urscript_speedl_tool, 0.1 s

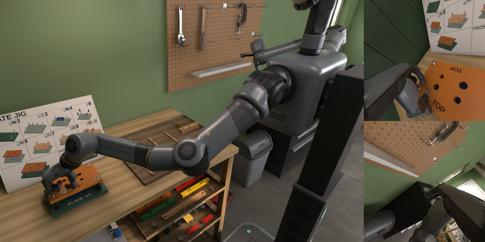R 485 390 1393, 30 93 21, 27 -29 92, 96, tips 17 -13 122, 29 106 123, 6 107 125, -18 107 121. L -413 605 575, 1 100 0, 98 -1 18, 13, tips 17 -26 107, 26 -65 108, 6 -44 74, -13 -40 66. Base. Camera 687, 1 49 87, 100 -1 0

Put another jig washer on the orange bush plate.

speedl(in_tool([0.000, 0.000, 0.000, 0.00, 0.00, 0.00]), a=5) # right
rq_move(0) # right
set_thumb([0.000, 0.000, 0.000]) # right
set_index([0.000, 0.000, 0.000]) # right
set_middle([0.000, 0.000, 0.000]) # right
set_ring([0.000, 0.000, 0.000]) # right
speedl(in_tool([0.008, -0.002, -0.004, 0.00, -0.01, 0.35]), a=5) # left
rq_move(223) # left
set_thumb([-0.008, 0.040, 0.007]) # left
set_index([-0.001, -0.023, 0.018]) # left
set_middle([0.000, -0.001, 0.032]) # left
set_ring([0.000, 0.000, 0.033]) # left
set_base([0.000, 0.000, 0.00])
